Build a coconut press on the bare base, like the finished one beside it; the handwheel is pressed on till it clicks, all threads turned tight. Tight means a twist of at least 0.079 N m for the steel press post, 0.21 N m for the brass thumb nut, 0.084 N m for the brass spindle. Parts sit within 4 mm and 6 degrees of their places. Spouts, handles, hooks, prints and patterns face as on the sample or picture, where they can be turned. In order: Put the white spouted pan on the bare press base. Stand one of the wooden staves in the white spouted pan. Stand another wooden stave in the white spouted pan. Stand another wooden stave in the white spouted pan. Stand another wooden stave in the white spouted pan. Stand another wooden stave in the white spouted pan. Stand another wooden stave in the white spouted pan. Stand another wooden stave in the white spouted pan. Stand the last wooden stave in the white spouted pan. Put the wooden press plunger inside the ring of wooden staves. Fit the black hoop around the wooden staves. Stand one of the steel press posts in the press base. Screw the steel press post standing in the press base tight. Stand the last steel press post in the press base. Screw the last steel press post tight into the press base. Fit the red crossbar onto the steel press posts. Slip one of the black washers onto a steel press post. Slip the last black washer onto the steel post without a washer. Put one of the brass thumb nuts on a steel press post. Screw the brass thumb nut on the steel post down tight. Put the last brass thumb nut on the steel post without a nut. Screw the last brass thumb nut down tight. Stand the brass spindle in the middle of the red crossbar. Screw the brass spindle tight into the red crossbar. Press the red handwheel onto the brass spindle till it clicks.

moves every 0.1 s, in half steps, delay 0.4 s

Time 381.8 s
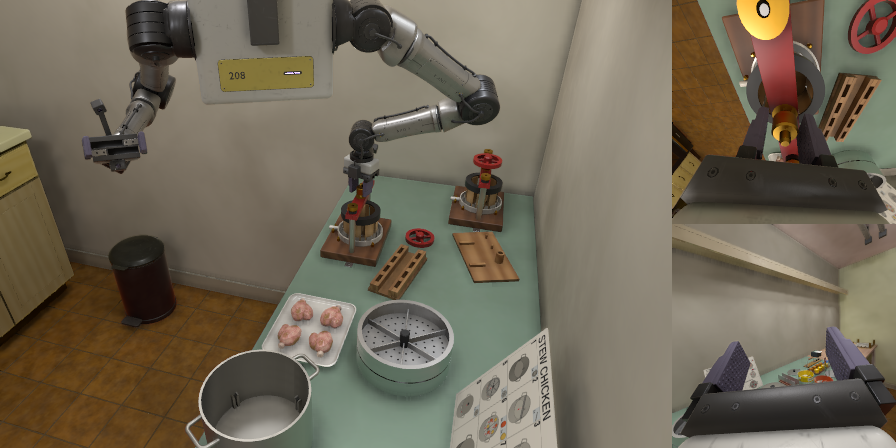C533 R386606488541451424410491457094e368614604 L516689586500600500592500461038e591612575

L500500500500392500500
L500500500500392500500
L500500500500392500500
L500500500500390500500e496490522
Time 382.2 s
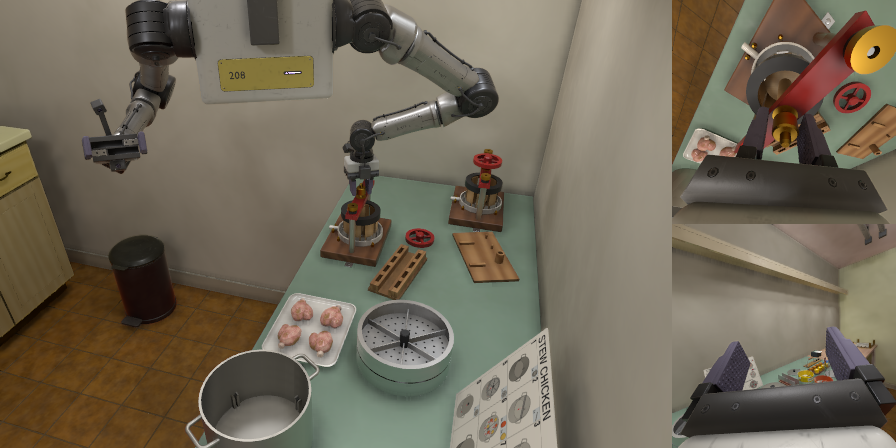C533 R386606488541450424410491457094e368614604 L516690586500600500591500541038e590609582

L500500500500392500500
L500500500500392500500
L498500501500392500500
L500500500500392500500
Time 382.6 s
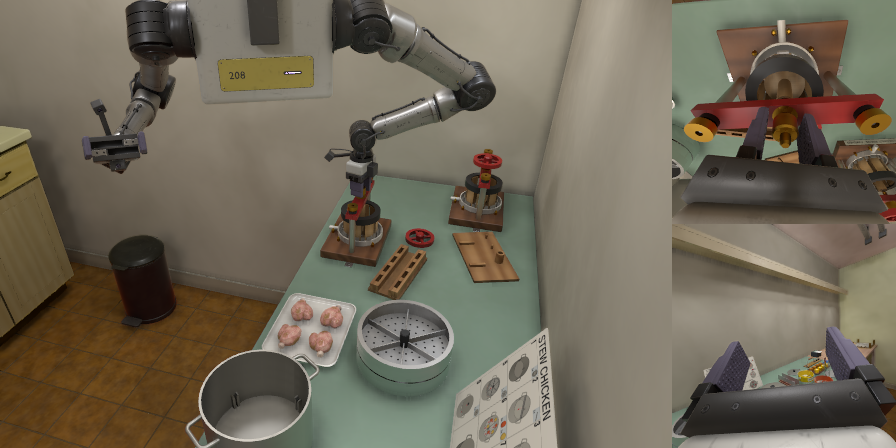C533 R386606488541450424410491457094e368614604 L516690586500600500532500595038e589607587

L500500500500390500500
L500500500499392498500e490490528
L500500500499394498500
L500500500500392500500
